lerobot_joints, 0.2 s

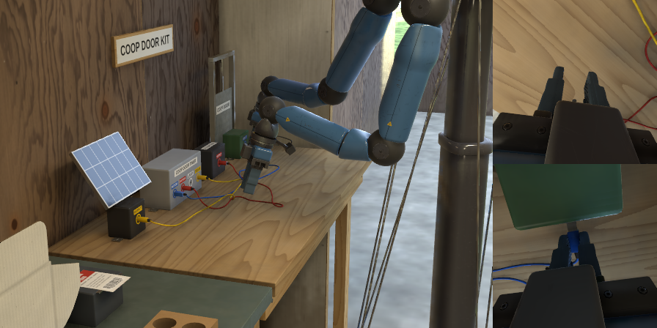R joints 57 27 65 10 -77 -35, 424 -674 55, 28 -12 -95, -39 -92 0, 14. L joints -28 7 103 -10 -94 33, 494 36 108, 31 3 -95, 12 -99 0, 30. Torso joints 801. Base. Camera 627 2016 732, -6 -96 -27, -100 7 -1
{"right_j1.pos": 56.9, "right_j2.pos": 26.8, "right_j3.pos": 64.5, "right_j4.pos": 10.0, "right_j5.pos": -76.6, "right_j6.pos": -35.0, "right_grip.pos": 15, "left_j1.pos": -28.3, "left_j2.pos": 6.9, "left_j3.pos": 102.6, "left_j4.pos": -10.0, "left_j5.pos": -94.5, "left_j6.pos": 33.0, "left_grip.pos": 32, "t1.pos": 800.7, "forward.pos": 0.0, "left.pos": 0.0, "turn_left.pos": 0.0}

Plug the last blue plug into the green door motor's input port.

{"right_j1.pos": 56.4, "right_j2.pos": 28.5, "right_j3.pos": 61.8, "right_j4.pos": 9.9, "right_j5.pos": -75.4, "right_j6.pos": -34.5, "right_grip.pos": 0, "left_j1.pos": -28.3, "left_j2.pos": 7.1, "left_j3.pos": 102.4, "left_j4.pos": -10.0, "left_j5.pos": -94.5, "left_j6.pos": 33.0, "left_grip.pos": 32, "t1.pos": 800.7, "forward.pos": 0.0, "left.pos": 0.0, "turn_left.pos": 0.0}
